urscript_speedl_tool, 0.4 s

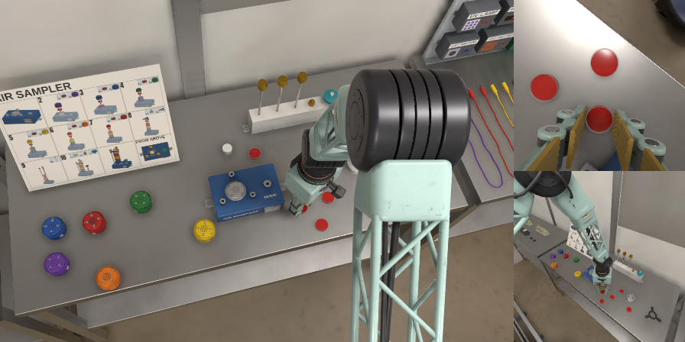R 193 1263 483, 0 100 0, -71 0 -70, 37. Base. Camera 2151, 5 91 42, 100 -5 0

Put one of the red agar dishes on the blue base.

speedl(in_tool([-0.007, 0.007, -0.095, 0.00, 0.00, 0.02]), a=5)
rq_move(208)
set_base([0.000, 0.000, 0.000])
